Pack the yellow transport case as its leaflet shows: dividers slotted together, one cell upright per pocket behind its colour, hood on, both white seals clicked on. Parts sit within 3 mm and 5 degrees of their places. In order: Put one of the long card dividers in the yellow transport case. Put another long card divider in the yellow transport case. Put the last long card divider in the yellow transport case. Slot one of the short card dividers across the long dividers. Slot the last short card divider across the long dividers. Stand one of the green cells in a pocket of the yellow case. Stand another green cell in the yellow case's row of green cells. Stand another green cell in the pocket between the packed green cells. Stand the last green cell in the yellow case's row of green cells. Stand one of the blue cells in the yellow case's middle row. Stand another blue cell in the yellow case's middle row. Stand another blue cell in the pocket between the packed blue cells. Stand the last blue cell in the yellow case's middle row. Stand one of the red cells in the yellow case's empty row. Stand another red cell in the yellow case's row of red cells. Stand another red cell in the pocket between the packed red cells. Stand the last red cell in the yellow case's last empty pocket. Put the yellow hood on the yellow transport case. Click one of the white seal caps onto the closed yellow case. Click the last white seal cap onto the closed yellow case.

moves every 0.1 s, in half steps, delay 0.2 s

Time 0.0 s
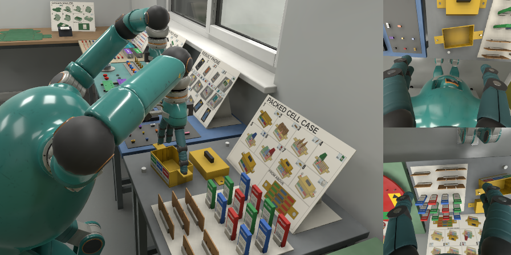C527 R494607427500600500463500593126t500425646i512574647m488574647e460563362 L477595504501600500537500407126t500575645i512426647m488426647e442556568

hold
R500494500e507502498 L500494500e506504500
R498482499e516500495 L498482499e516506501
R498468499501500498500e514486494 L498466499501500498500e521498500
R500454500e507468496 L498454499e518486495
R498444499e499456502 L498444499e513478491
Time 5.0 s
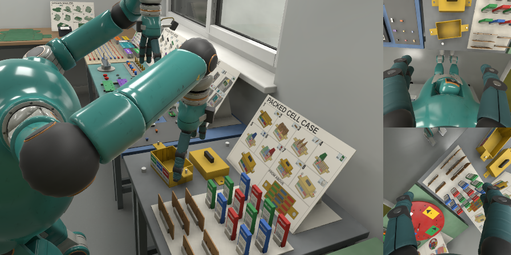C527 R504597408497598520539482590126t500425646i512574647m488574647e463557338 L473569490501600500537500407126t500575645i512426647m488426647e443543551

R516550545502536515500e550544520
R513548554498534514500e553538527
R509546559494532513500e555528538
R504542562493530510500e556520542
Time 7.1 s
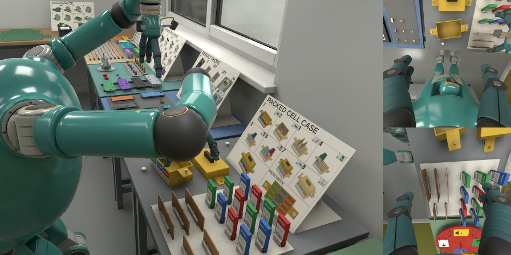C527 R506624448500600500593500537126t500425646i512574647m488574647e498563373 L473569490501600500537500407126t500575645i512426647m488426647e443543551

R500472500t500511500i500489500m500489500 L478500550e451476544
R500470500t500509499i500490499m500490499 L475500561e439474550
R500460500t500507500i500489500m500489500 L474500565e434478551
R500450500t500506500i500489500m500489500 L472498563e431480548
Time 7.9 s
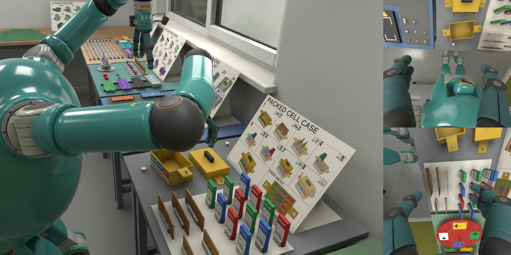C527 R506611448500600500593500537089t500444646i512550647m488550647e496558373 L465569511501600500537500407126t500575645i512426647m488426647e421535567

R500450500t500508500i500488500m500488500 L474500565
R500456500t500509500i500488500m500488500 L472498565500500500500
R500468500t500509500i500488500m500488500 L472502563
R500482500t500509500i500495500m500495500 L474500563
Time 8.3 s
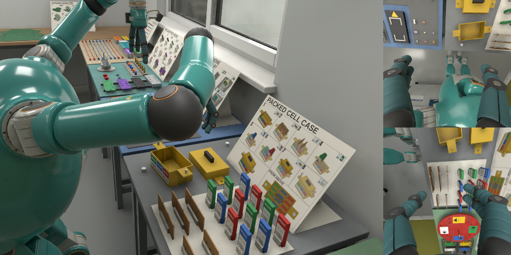C527 R506599448500600500593500537067t500453646i512536647m488536647e495553375 L459569525501600500537500407126t500575645i512426647m488426647e410537576

R502514501498500499500t500512500i500494500m500494500 L474500565
R502544501t500512500e502512492 L474500565
R500560500i500499500m500499500e502514492 L474500563
R500560500t500508498i500492498m500492498 L474500563
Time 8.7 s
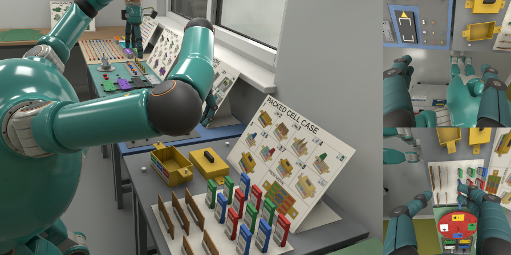C527 R506597448500600500593500537043t500466646i512526647m488526647e495553375 L453569541501600500537499407126t500575645i512426647m488426647e397543584

R502560499t500504500i500499500m500499500 L474500563
R502558501t500507498i500494499m500494499 L474500565e451512510
R500558500t500501501i500502501m500502501 L474500565e450506506
R500558500 L473500561500500500500e451502502
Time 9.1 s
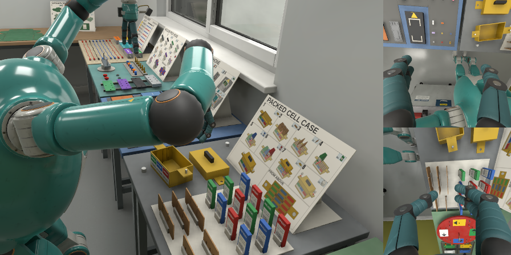C527 R506610448500600500593500537030t500475645i512522646m488522646e496558374 L447569555501600500537500407126t500575645i512426647m488426647e386546587

R500560500t500498501 L478500552e460500500
R500560500 L484500539e473498498
R502558501i500501500m500501500 L492500520
R500560500
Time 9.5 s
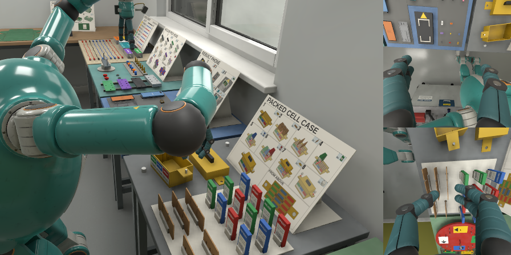C527 R506623448500600500593500537030t500476646i512523647m488523647e498563374 L442569568501600500537499407126t500575645i512426647m488426647e377546587

R500556500501502498500
R500554500
R500552500500500500500
R501550498
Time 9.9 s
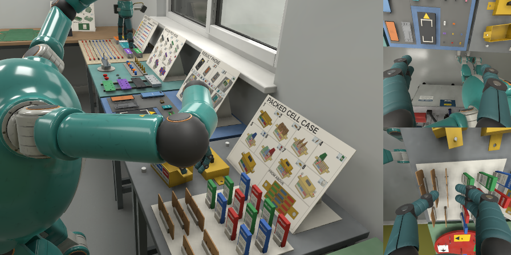C527 R506636448500600500593500536031t500475646i512523647m488523647e499568374 L442569570501600500537500407126t500575645i512426647m488426647e377547587

R502542501
R502532501
R500526500
R500520500
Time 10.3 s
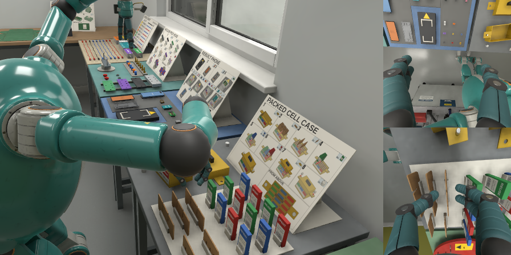C527 R506646448500600500593500537031t500475646i512523647m488523647e500573375 L442569570501600500537500407126t500575645i512426647m488426647e377547587

R500512500
hold
hold
hold
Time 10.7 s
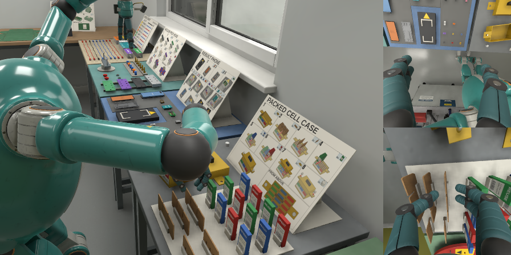C527 R506650448500600500593500537031t500475646i512523647m488523647e500575375 L442569570501600500537500407126t500575645i512426647m488426647e377547587

R498514501t500506500i500494500m500494500
R493528504500498500500e503508509
R493532504t500506500i500494500m500494500
R497526503t500506500i500494500m500494500
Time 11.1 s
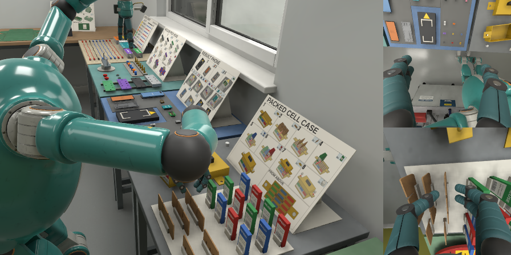C527 R506652448500600500593500537026t500478646i512521647m488521647e500575375 L442569570501600500537500407126t500575645i512426647m488426647e377547587

R498518499t500506500i500494500m500494500
Rt500506500i500494500m500494500 L500500500
R500500500t500506500i500494500m500494500
Rt500506500i500494500m500494500
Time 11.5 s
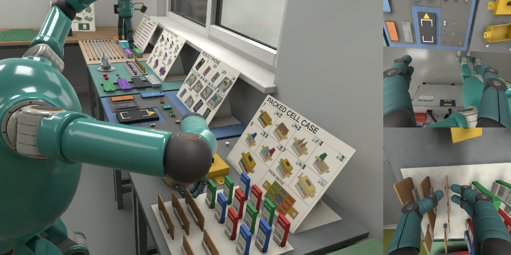C527 R505657448500600500593500538010t500486646i512513647m488513647e501577377 L442569570501600500537500407126t500575645i512426647m488426647e377546587

Rt500506500i500494500m500494500
Ri500496499m500496499
Rt500511494i500491495m500491495
Rt500522487i500483491m500483491
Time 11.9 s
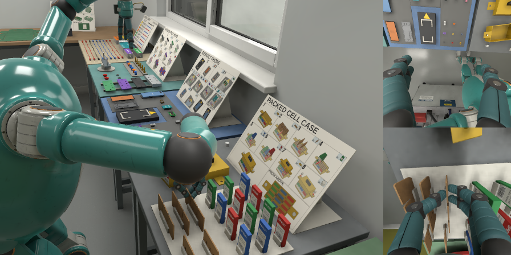C527 R505656448500600500593500538000t500491646i512508648m488508648e501577377 L442569570501600500537500407126t500575645i512426647m488426647e377546587

Rt500529480i500477487m500477487
hold
Ri500477488m500477488
Rt500527482m500477487
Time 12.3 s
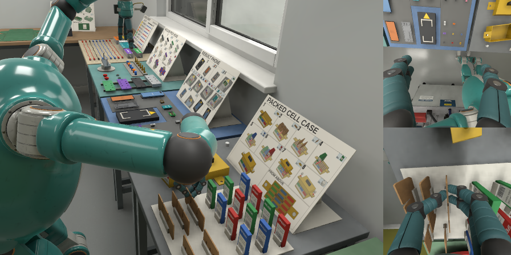C527 R505656448500600500593500538000t500494645i512507646m488507646e501577377 L442569570501600500537500407126t500575645i512426647m488426647e377546587

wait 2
R500492500
R500484500
R500478500
R498478499
R500474500
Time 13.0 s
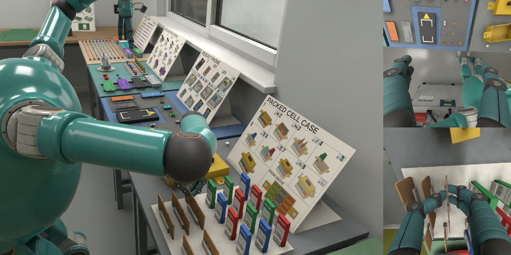C527 R505655448500600500593500538000t500494644i512507646m488507646e501577376 L442569570501600500537500407126t500575645i512426647m488426647e377546587

R499468502498498499500
R494452513501496498500
R487438529501494498500
R479440554501492498500e511472545
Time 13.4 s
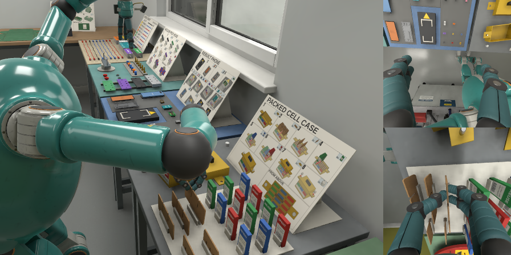C527 R505648449501600499592500538000t500494644i512507646m488507646e501573376 L442569570501600500537500407126t500575645i512426647m488426647e377546587

R473454575501492498500e517476568
R467470588501494498500
R466482592502494499500
R465490594502494499500
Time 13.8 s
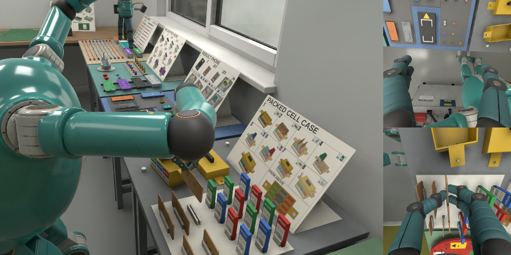C527 R501637459502600500590498543000t500494644i512507646m488507646e503568385 L442569570501600500537500407126t500575645i512426647m488426647e377547587

R463498593
R464500591501496498500
R466502592502496499500e490500593
R467504588502496499500
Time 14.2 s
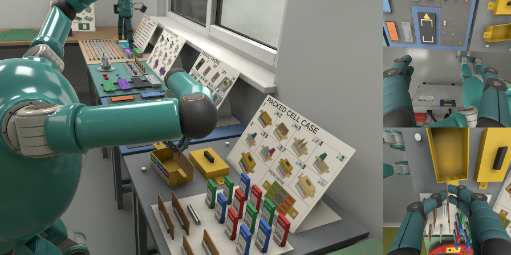C527 R493634480503600501589497546000t500494644i512507646m488507646e505569406 L442569570501600500537500407126t500575645i512426647m488426647e377547587

R470506579502494499500
R478508558502494499500
R487508536502496499500
R493506515
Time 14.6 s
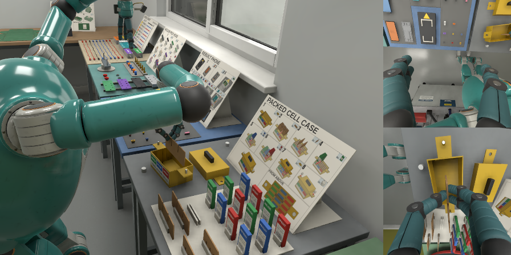C527 R486635499504600502587495549000t500494644i512507646m488507646e502570426 L442569570501600500537500407126t500575645i512426647m488426647e377546587

R499502504
R500500500
R500500500500498500500
hold
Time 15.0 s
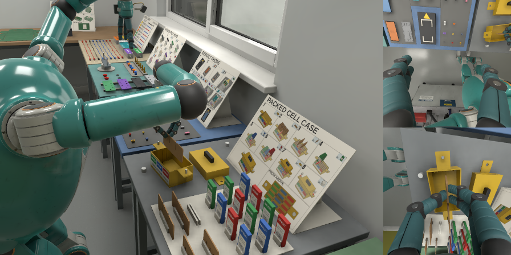C527 R485636504505600503586494551000t500494644i512507646m488507646e501571430 L442569570501600500537500407126t500575645i512426647m488426647e377546587

hold
R495508503
R493516504
R493520504
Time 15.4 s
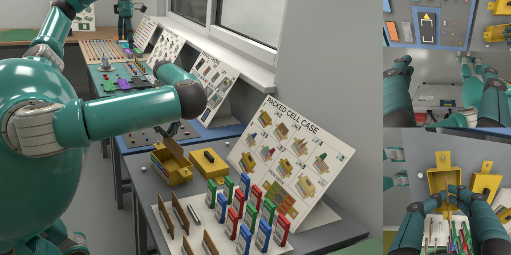C527 R484637504505600503585494552000t500494644i512507646m488507646e501571430 L442569570501600500537500407126t500575645i512426647m488426647e377546587

R495520503501500498500
R499522502
R500524500
R501524498
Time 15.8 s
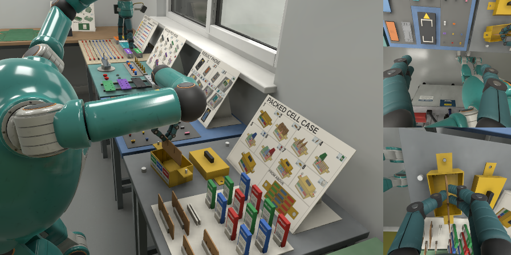C527 R483641505505600503585494552000t500494644i512507646m488507646e501573432 L442569570501600500537500407126t500575645i512426647m488426647e377546587

R501522498
R500512500
hold
hold
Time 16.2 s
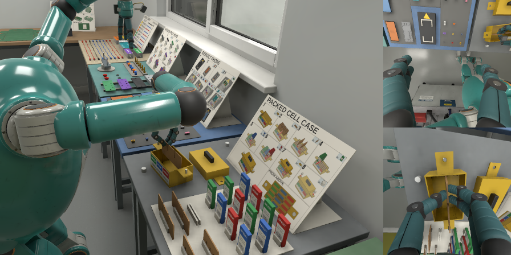C527 R483646505505600503585494552000t500494644i512507646m488507646e501576432 L442569570501600500537500407126t500575645i512426647m488426647e377546587

R500514500
R500530500e499510504
R500542500
R502542501
